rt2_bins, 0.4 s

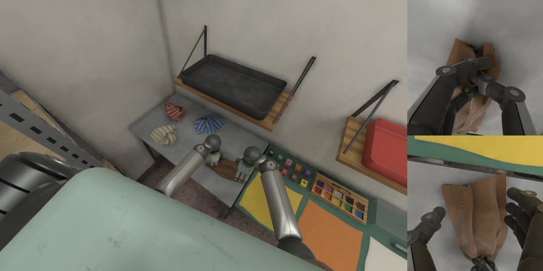R 496 -51 50, 9 0 -100, -100 4 -9, 88, tips 0 -54 145, 23 52 147, 0 52 147, -23 52 147. L 504 126 31, 10 -2 -100, 99 14 9, 0, tips 0 3 142, 23 12 141, 0 -13 149, -23 9 141. Base. Head 23 54. Camera 120 28 842, 53 23 -81, 39 -92 0

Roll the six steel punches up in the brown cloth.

0 142 129 127 130 147 128 77 128 128 128 128 128 128 128 128 128 128 128 128 128 128 128 128 128 128 255 128 128 128 128 128 128 128 128 128 128 128 128 128 128 128 128 128
